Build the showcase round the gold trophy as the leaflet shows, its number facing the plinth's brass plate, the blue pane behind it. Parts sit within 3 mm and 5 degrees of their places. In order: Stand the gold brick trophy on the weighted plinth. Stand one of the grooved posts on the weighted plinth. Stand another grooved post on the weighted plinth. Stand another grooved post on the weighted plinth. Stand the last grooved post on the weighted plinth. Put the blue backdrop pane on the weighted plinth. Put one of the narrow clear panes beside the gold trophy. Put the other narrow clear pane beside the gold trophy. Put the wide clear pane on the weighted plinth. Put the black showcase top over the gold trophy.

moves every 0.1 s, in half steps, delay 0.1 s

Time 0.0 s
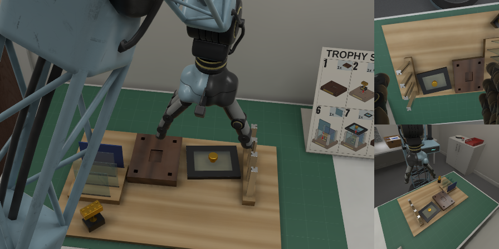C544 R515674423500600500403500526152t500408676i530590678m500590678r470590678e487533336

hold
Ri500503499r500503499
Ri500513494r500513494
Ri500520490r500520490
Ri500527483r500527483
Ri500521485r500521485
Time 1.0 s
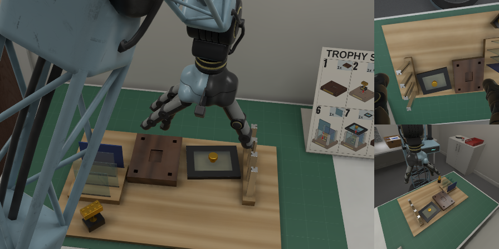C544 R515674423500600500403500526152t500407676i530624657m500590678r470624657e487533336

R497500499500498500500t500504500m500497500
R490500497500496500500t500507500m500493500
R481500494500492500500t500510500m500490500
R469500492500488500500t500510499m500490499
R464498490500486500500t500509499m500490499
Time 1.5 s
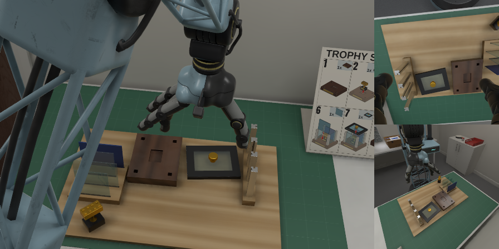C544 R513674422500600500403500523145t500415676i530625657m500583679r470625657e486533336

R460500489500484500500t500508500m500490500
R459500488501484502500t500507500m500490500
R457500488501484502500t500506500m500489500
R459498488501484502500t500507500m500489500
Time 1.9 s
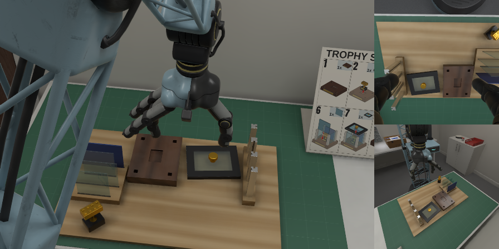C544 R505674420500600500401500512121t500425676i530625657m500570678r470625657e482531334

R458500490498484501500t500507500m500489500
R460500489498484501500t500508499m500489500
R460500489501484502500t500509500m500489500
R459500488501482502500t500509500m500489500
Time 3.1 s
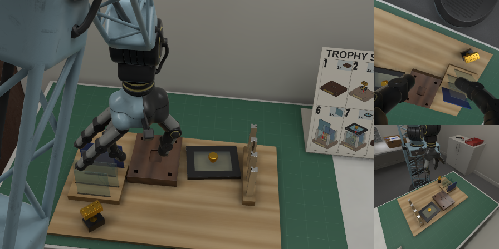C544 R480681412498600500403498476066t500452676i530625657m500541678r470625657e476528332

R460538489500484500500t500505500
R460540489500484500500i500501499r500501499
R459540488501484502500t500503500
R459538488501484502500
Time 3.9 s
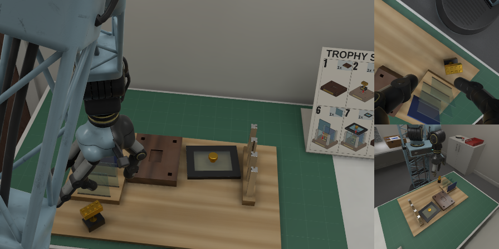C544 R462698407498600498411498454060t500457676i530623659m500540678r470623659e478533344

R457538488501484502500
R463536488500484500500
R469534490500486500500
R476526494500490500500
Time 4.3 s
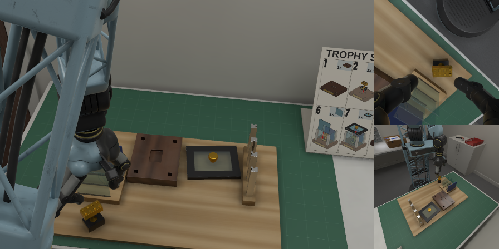C544 R454706404498600498417497444060t500457676i530623659m500540678r470623659e477536352

R489516498
hold
R499502498
hold
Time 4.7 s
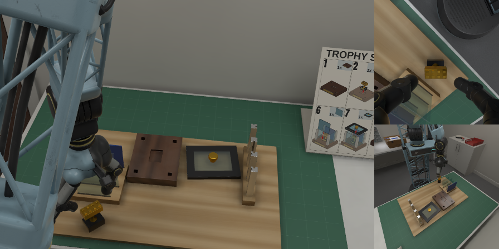C544 R451709404498600498420497440060t500457676i530623659m500540678r470623659e476538357

hold
R501502502
R500510504500498500500
R500520504501496502500
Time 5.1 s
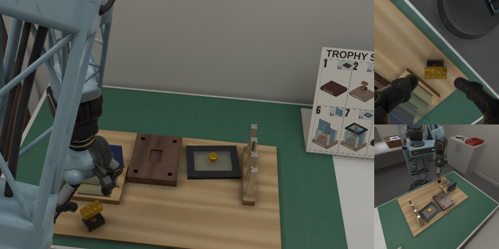C544 R451710404498600498420497440060t500457676i530623659m500540678r470623659e476538357

R499524503501496502500
R501520502
R500512500
hold
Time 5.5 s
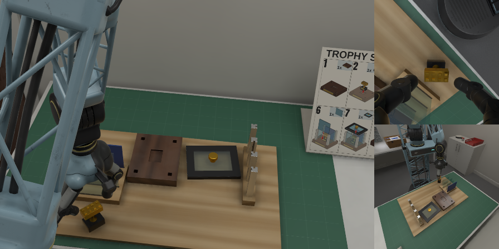C544 R451714404497600498421496438060t500457676i530623659m500540678r470623659e477540361

hold
R500498500
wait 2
R500502500
R500508500
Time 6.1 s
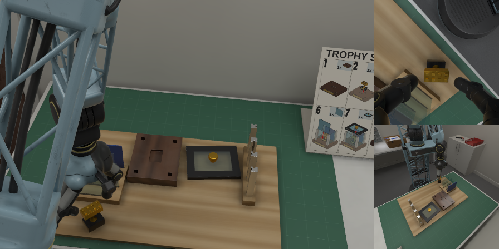C544 R451714404497600498421497439060t500457676i530623659m500540678r470623659e477541361

R500512500
R500512500
R500510500
R500512500
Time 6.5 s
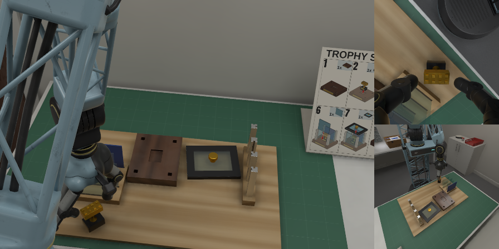C544 R451716404497600498421497439060t500457676i530623659m500540678r470623659e476542363

R500512500
R500512500
R500510500
R500512500
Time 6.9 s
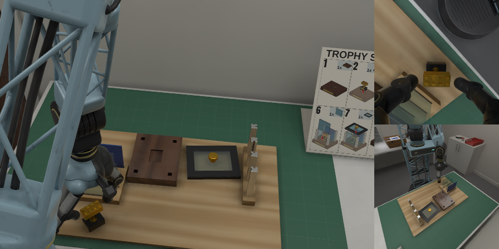C544 R451719404497600498421496439060t500457676i530623659m500540678r470623659e476543366

R500512500
R500512500
hold
R500502500
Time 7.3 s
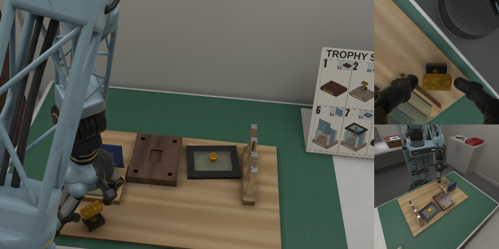C544 R451721404497600498421496439060t500457676i530623659m500540678r470623659e475545369

R500500500
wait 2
Rt500504500i500502498m500497500r500502498
Rt500505500m500495500
Rt500505500
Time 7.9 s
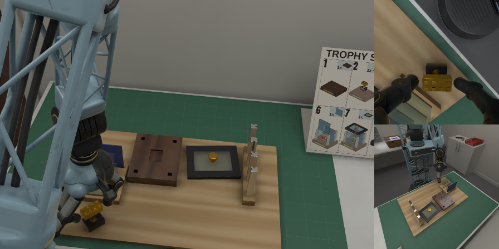C544 R451722404497600498421497439057t500458676i530623659m500539678r470623659e475545369

Rt500505500m500495500
Rt500505500m500495500
Rt500505500m500495500
Rt500505500m500495500
Rt500506499i500502498m500491498r500502498
Rt500517495i500499501m500474491r500499501
Rt500528490i500495504m500459482r500495504
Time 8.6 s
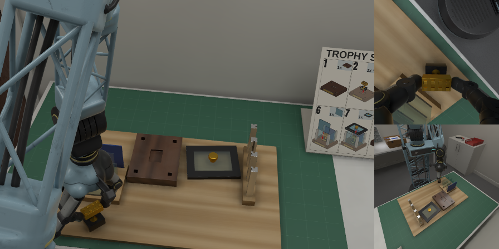C544 R451722404497600498421497439044t500465676i530622659m500532678r470622659e475545369

R500492500t500530488i500492506m500456479r500492506
R500480500t500531488i500491507m500455479r500491507
R500458500i500492506r500492506
R499434498i500492505r500492505
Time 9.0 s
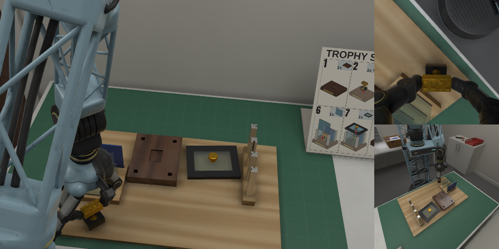C544 R451720405497600498421497438041t500467675i530614666m500531677r470614666e475544367

R502414499i500496503r500496503
R503406503500498500500i500496502r500496502
R513406519500492500500i500496502r500496502
R529414543498480501500i500498501r500498501
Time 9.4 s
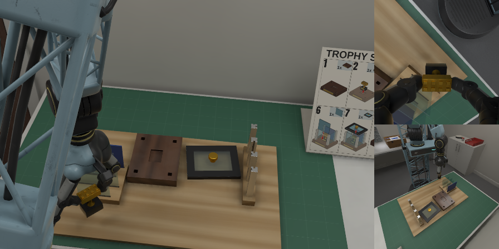C544 R451704405498600499421497438041t500467675i530607671m500531677r470607671e477535351

R547432570498468501500i500496502r500496502
R564458591498458501500t500530489i500495502r500495502
R572486601498454501500
R574510607500452500500i500496502r500496502
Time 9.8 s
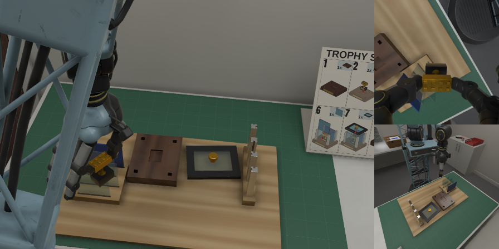C544 R459690417498600498436497423041t500467675i530602673m500531677r470602673e483534344

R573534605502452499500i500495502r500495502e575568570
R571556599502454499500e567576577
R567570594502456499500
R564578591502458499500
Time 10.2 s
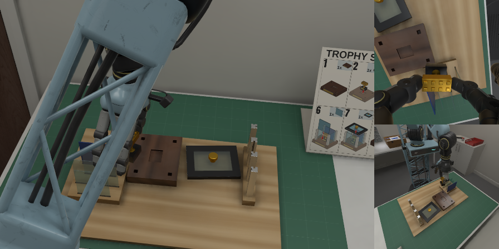C544 R474695438498600497465496406041t500467675i530596676m500531677r470596676e499548358

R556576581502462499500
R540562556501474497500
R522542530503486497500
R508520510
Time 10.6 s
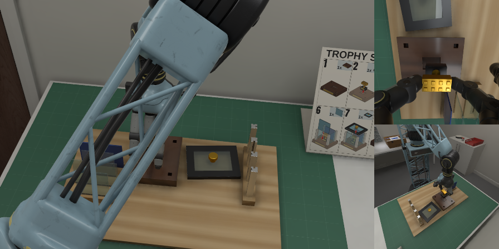C544 R485710454499600496490496401041t500467675i530595676m500531677r470595676e510566372

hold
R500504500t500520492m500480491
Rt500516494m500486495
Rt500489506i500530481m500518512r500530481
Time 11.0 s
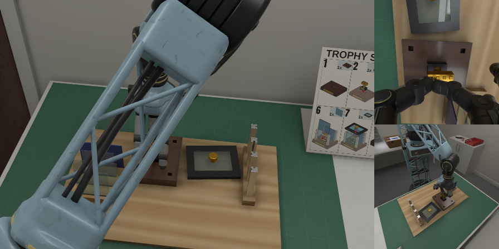C544 R485712456500600497492497400000t500484670i530595676m500501666r470595676e510567373

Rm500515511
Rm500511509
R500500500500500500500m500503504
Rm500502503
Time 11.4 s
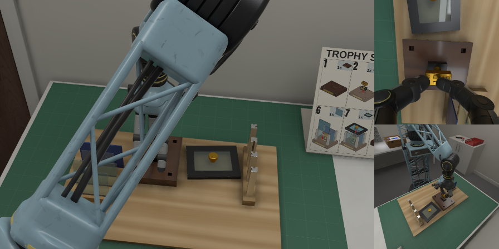C544 R485711456500600498492498400010t500475676i530623659m500508675r470623659e510567373

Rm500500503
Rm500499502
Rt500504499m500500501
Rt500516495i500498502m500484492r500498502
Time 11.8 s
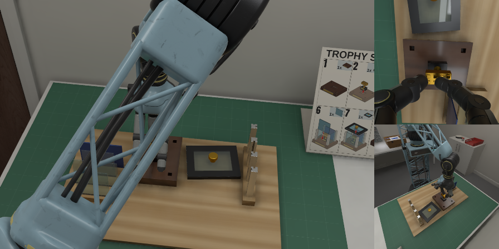C544 R485711456500600498493498400010t500473676i530624657m500506677r470624657e510567373

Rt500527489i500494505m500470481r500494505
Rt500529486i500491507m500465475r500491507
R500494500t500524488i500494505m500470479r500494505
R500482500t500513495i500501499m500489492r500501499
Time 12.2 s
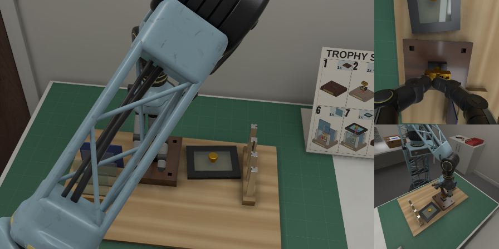C544 R485711456500600498492498400000t500480675i530619662m500502675r470619662e510567373

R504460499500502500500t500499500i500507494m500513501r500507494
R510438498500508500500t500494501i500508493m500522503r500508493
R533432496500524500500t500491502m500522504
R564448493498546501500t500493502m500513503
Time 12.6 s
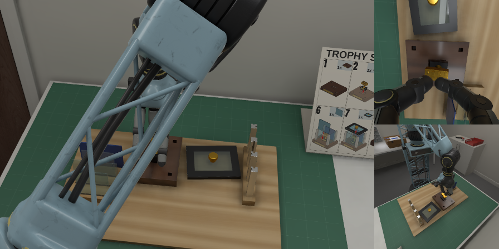C544 R486704456500600498490498401008t500480674i530622659m500512676r470622659e509563369

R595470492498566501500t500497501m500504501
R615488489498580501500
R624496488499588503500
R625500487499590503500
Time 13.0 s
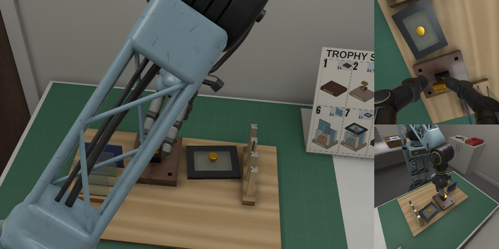C544 R504696455499600497449497414027t500474676i530625657m500524678r470625657e510559363

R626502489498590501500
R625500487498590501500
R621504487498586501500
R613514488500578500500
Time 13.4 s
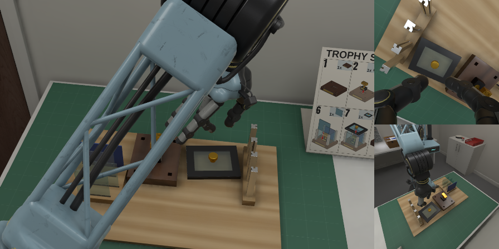C544 R529697453495600498407495462027t500474676i530625657m500524678r470625657e514561361

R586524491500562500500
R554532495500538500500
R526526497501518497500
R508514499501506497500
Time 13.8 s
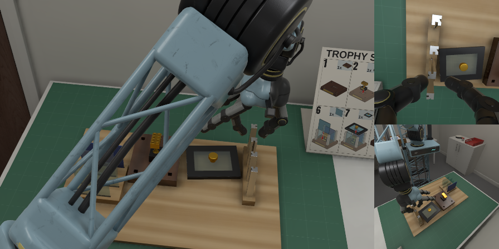C544 R548701451493600500400493507027t500474676i530625657m500524678r470625657e519566362

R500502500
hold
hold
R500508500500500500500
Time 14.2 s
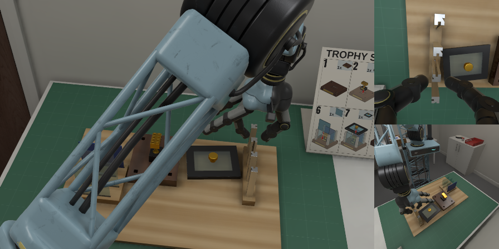C544 R549703451494600500401494510027t500474676i530625657m500524678r470625657e519566362

R499516498500502500500t500502500m500497500
R500528500t500505500m500494500
R500534500t500505500
R500528500t500505500m500494500
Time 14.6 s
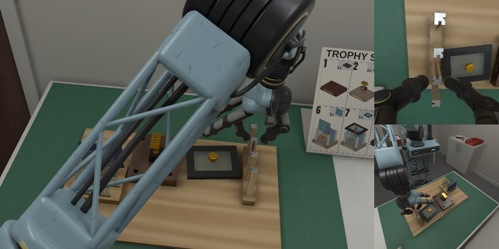C544 R549706451494600501401494511023t500476676i530625657m500522678r470625657e520568363

R500518500t500505500m500494500
Rt500505500m500494500
Rt500505498i500499501m500492497r500499501
Rt500515493i500494505m500475487r500494505
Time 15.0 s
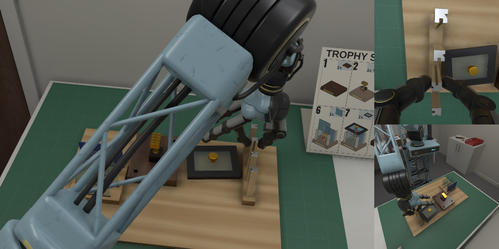C544 R549710451494600501401494511013t500481676i530625657m500517679r470625657e521570365

Rt500525487i500493506m500461476r500493506
Rt500528485i500492506m500458473r500492506
Rt500528486i500492506m500458474r500492506
R499498498i500492506r500492506
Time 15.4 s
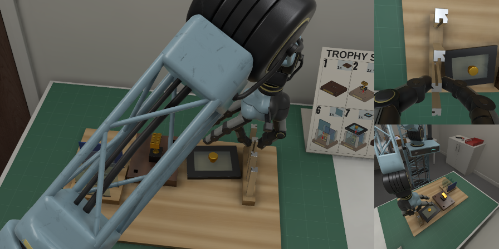C544 R549710451494600501401494510009t500482675i530618662m500515678r470618662e521570365

R499486498i500492505r500492505
R498470501i500492505r500492505
R489448504i500492505r500492505
R475436507i500492505r500492505
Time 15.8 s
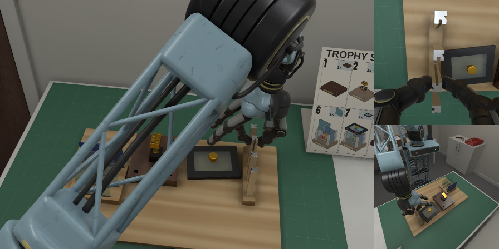C544 R549707451494600501401494511009t500483675i530608669m500515678r470608669e520568364

R444442517i500492505r500492505
R414462526i500493504r500493503
R391484534
R381496536498498501500
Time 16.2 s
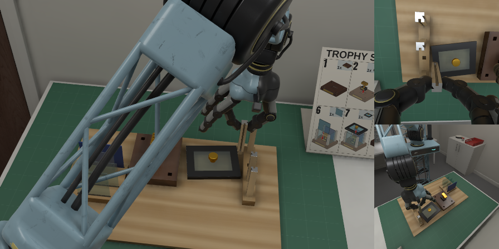C544 R538697454494600501401494511009t500483675i530599675m500515678r470599675e513561363

R378500535i500499500r500498501
R378500535
R378498535
R378498535500498500500i500498500
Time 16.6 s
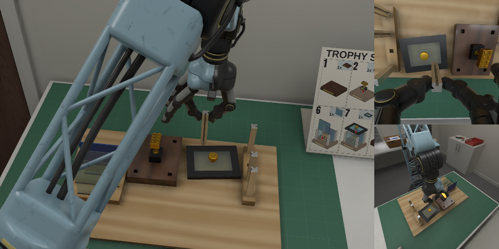C544 R514696461494600500401494510009t500483675i530596676m500515678r470595676e503558369

R379500537
R381504536
R394516531
R411528525
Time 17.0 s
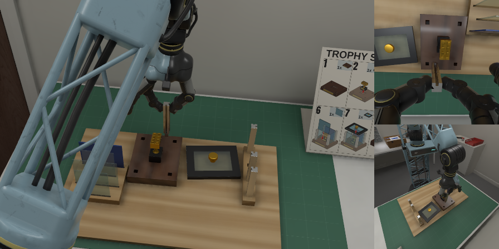C544 R489696468495600500401495509009t500483675i530594676m500515678r470595676e492557376

R444530517
R473520508
R492508501
hold
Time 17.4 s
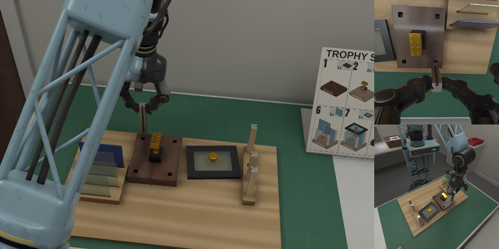C544 R476702471495600500401495509009t500483675i530594676m500515678r470595676e486559382

hold
R500500500
hold
R500504500
R498508501
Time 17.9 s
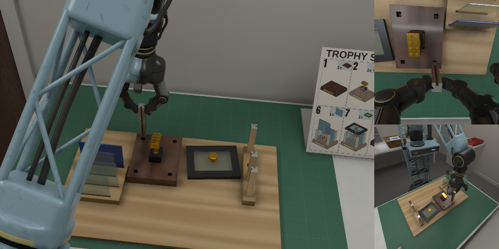C544 R475702471494600500401494509009t500483675i530594676m500515678r470595676e486560382

R498512501
R500512500
R500512500
R499510498
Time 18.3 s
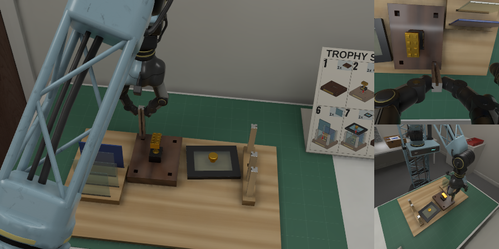C544 R475704471494600500401494509009t500483675i530594676m500515678r470595676e487561383

R499510498
R500512500
R500512500
R500512500
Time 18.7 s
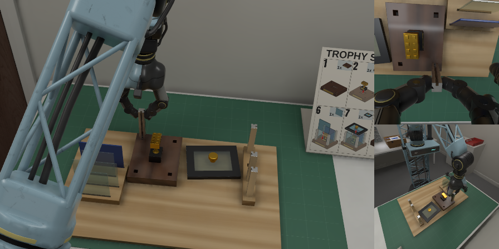C544 R475707471494600500401494509009t500483675i530594676m500515678r470595676e487562384

R500508500
R500504500
hold
hold
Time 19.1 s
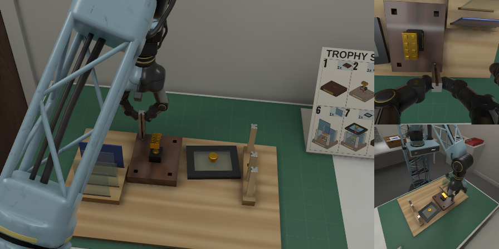C544 R475708471494600500401494509009t500483675i530594676m500515678r470595676e487563385

Rt500514494m500477489
R500500500t500499500m500499500
Rm500501500
R500500500
R500496500t500500499
R500490500t500499500i500502499m500500499r500502499
R500470500t500495500i500504498m500504499r500504498
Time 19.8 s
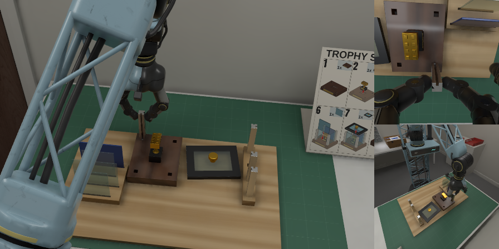C544 R475708471494600500401494509014t500480675i530594676m500517678r470595676e487563385

R504450499t500492500i500514493m500508499r500515492
R520442490i500522488m500507500r500517490
R543450478t500497501i500520488m500504501r500516490
R574470464i500514489r500514490
